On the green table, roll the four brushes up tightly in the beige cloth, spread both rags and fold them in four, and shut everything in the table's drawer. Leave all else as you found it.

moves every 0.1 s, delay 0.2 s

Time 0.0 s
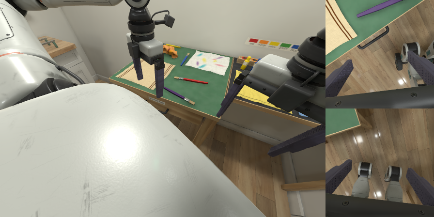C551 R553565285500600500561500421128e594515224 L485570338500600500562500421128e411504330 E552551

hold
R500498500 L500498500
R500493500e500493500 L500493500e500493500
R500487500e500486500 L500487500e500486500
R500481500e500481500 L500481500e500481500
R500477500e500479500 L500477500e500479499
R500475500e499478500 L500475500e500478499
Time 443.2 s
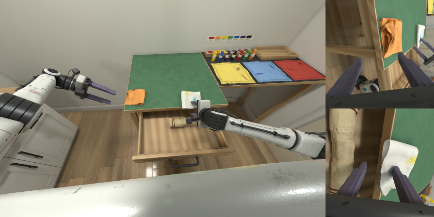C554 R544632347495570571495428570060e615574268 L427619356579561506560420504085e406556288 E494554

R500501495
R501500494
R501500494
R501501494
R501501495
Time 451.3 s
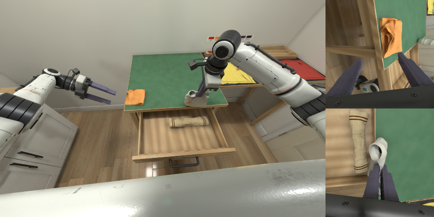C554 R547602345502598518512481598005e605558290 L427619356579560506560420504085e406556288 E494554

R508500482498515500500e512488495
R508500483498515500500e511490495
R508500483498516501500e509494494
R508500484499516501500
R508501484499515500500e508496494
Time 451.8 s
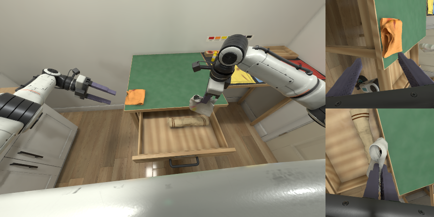C554 R552602334506599515540484590005e611553287 L427619356579560506560420504085e406556288 E494554

R508501484499516500500e508492494
R508502485499516500500e508494493
R508503485499516501500
R509504485499516501500
R509505485499516500500
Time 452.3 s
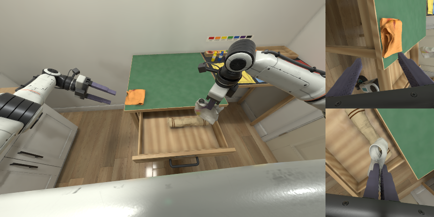C554 R556603326509599511566485574005e616551283 L427619356579560506560420504085e406556288 E494554

R508506486499516500500
R507507487499516500500
R507507487499516501500
R507508488500516501500
R507508489500516500500
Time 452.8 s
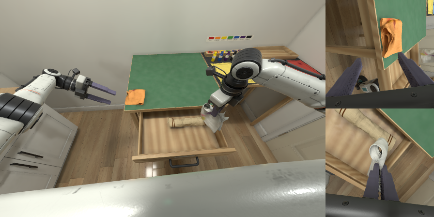C554 R560607318511599506586487550005e619552279 L427619356579561506560420504085e406556288 E494554

R506509489499516500500
R506511490500513499500
R506514491500510498500
R505518491501509497500
R504520492501510496500
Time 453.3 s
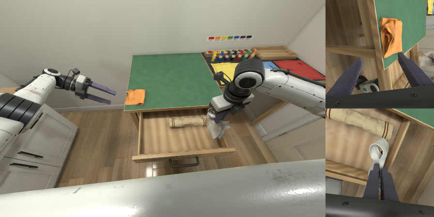C554 R564612312513599503596487524005e621554275 L427619356579561506560420504085e406556288 E494554

R503520494501510496500
R503519496501509497500
R502518498500505497500
R500515500500501497500
R499514500500500497500
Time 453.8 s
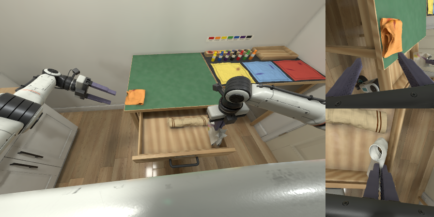C554 R566622308520598502598480508005e620557274 L427619356579561506560420504085e406556288 E494554

R500513500501500496500
R500512500501500496500
R500511500500500497500
R500506500
hold
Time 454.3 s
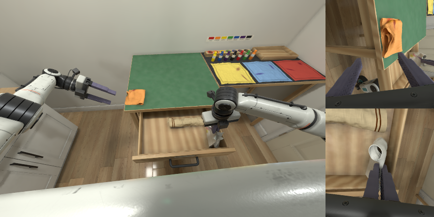C554 R566630308527596502596473507005e616563276 L427619356579561506560420504085e406556288 E494554

hold
hold
hold
hold
hold
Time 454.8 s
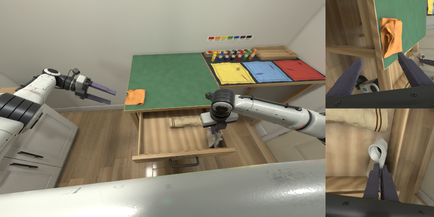C554 R566631308527596502596473507005e616563276 L427619356579561506560420504085e406556288 E494554

hold
hold
hold
R498503500501500496500
R495506500501500493500
